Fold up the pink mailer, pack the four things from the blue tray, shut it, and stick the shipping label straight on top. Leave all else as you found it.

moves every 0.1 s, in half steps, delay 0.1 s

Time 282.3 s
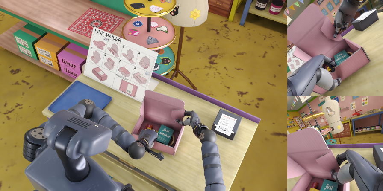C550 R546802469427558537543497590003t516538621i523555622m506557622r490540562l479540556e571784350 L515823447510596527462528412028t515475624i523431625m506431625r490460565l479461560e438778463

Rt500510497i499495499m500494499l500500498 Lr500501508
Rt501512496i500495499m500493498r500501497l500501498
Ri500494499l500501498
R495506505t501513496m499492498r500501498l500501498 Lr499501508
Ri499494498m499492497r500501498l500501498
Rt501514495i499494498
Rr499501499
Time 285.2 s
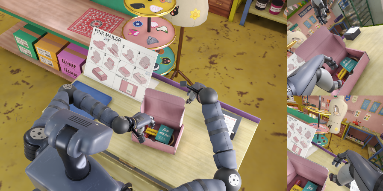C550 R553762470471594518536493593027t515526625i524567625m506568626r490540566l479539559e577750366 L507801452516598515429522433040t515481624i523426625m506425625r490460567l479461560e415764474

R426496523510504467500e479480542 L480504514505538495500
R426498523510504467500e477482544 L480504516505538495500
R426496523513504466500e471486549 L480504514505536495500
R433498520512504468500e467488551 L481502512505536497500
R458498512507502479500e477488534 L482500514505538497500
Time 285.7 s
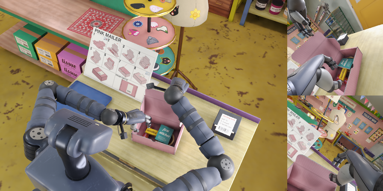C550 R535761477503596529535472589027t515526625i524567625m506568626r490540566l478539560e571745377 L502802455524596514411527463040t515481624i523426625m506425625r490460567l479461560e395759474

L482504514505538497500
L483504512505538495500
L485504511505538495500
L485504511505538497500
R500500500 L485504511503536497500
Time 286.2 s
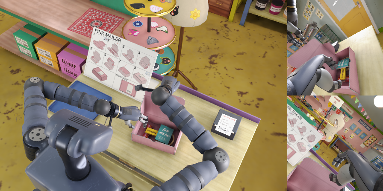C550 R530760478512594532532466588027t515526625i524567625m506568626r490540566l478539560e568744381 L497803458531595509405531498040t515481624i523426625m506425625r490460567l479461560e382751472

L489504510503528497500
Re500500502 L495504505502520499500e511448505
L495504503502516499500
L495504505502516499500
L494510507502516499500
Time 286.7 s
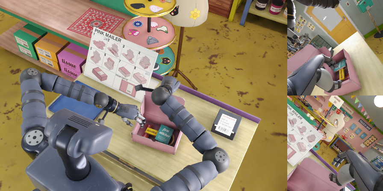C550 R530760478512594532533466588027t515526625i524567625m506568626r490540566l478539560e568744381 L495804461535594504408533521040t515481624i523426625m506425625r490460567l479461560e383738473

L489522510503520497500
L485540509501522494500
L490570506499516489500
L500586500497508487500
L505566497498502491500
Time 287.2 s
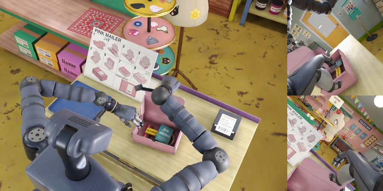C550 R530760478512594532532466588027t515526625i524567625m506568626r490540566l478539560e568744381 L493813463540592498415538536040t515481624i523426625m506425625r490460567l479461560e379753471

L505536497500500494500
L505522497
L505520497499500496500
L502516499
Lr500501501
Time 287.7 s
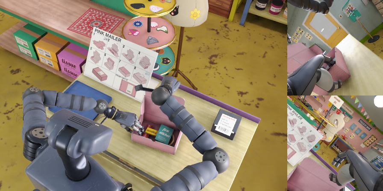C550 R530760478512594532532466588027t515526625i524567625m506568626r490540566l478539560e568744381 L494823462546589497418544536040t515481624i523426625m506425625r490459565l479461560e379765468

hold
hold
R500528498500502500500t500506500i500495500m500494500 L499520498r500501502
R498552493500504500500 L499524498
R499546496t500506500i500495500m500494500 Lr500501503
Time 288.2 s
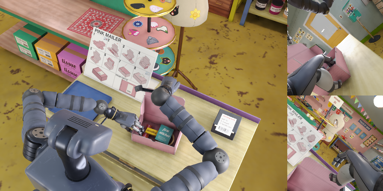C550 R530762478512594532533466588025t515527625i524566625m506567626r490540566l478539560e568745381 L494823462547588498418544537040t515481624i523426625m506425625r490459564l479461560e379766468

R502524500t500505500i500495500m500494500
R503512503t500505500i500495500m500494500 Lr500502503
Rt500505500i500495500m500494500
Rt500505500i500494500m500494500 Lr500502503
Rt500505500i500494500m500494500 Lr500502503
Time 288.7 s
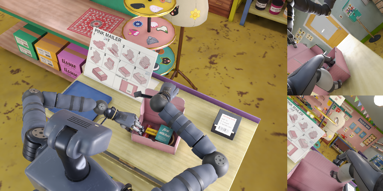C550 R529769476513594532534465587007t515536625i524558626m506557626r490540566l478539560e569749380 L494823462547588499418544537040t515481624i523426625m506425625r490460565l479461560e379766468

Rt500506500i500494500 Lr500502504
Rt500507497i499497498m500496497
Rt502521491i498491496m499490494r500501498l501501498
Rt504533483i496486492m498484490r500500497
Rt505535481i496484492m498483490l501501497
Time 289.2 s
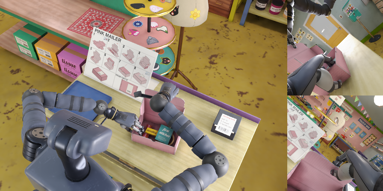C550 R529769476513594532534466588000t515539625i524553625m507553626r490540566l478539559e569749380 L494823462547588499418544537040t515481624i523426625m506425625r490460565l479461560e379766468

Ri496483492m498482489r500500497
Rr500500497l501500498
Rr500500497l500500498
Rr500500497l500500498
R503498505
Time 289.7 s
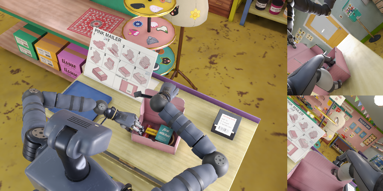C550 R529769476513594532534466588000t515541624i523553625m506553626r490540561l479540555e569749380 L494823462547588499418544537040t515481624i523426625m506425625r490460566l479461560e379766468

Rt505533482r500501497l500501498
hold
hold
R500500498514500495500r500501498l500501498
R500502492528500488500
R499506487534500486500
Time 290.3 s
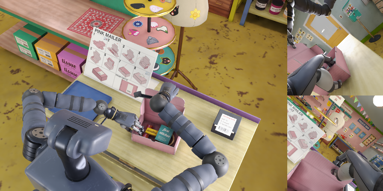C550 R529769477514592535533462586000t515541624i523553625m506553625r490541557l478541553e569750380 L494823462547588499418544537040t515481624i523426625m506425625r490460566l479461560e379766468

R497506487536500486500r499502499e510530476
R495508486534500488500
R493510486534500488500
R495512486534500486500 Lr501501503
R495514486534500486500
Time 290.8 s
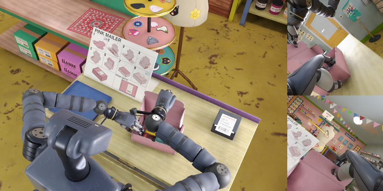C550 R528769473525572565526430567000t515541624i524553625m506553626r490543556l478542551e572761372 L494823462547588499418544537040t515481624i523426625m506425625r490460566l479461560e379766468

R495518486536498486500e497544479
R495522486536500486500e497542479 Lr500501502
R495526488534500486500
R496530491535500484500
R496538491535500484500
